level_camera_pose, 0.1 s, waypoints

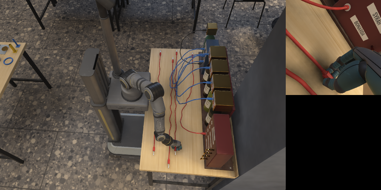R 142 1462 473, 0 99 -15, 100 -1 -8, 9, tips 12 28 104, 17 49 106, 3 50 105. Base. Camera 1476, -5 85 52, 100 5 0
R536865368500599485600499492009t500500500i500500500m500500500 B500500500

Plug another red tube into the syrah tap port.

R535867368498599485600500492000t502519492i499482492m501493497
